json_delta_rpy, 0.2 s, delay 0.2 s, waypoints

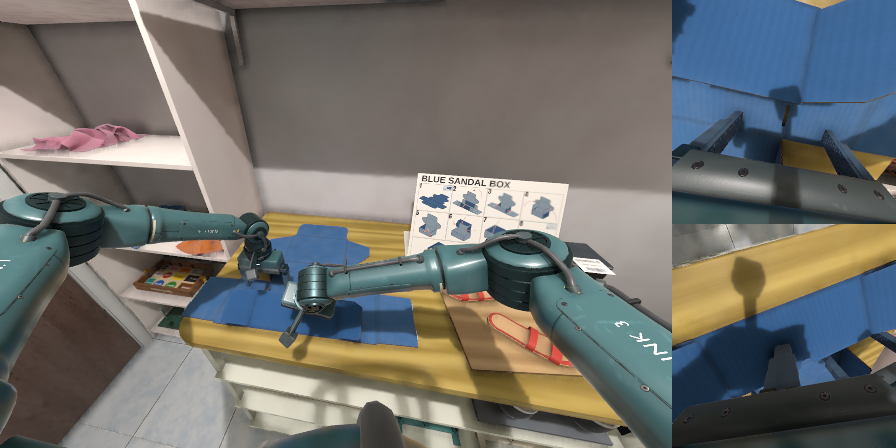R 437 140 42, 36 26 -90, -2 96 27, 0. L 520 281 15, 1 0 -100, -2 100 0, 110. Base. Head 9 35. Camera 110 11 543, 81 13 -57, 15 -99 0

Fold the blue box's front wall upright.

{"right": {"position": {"x": 8.9, "y": -0.2, "z": -19.2}, "rotation": {"roll": -0.9, "pitch": 0.5, "yaw": -0.3}}, "left": {"position": {"x": -2.2, "y": 0.4, "z": -10.1}, "rotation": {"roll": 0.1, "pitch": 0.7, "yaw": -0.7}}, "base": {"forward": -0.4, "left": -0.1, "turn_left": 0.0}}
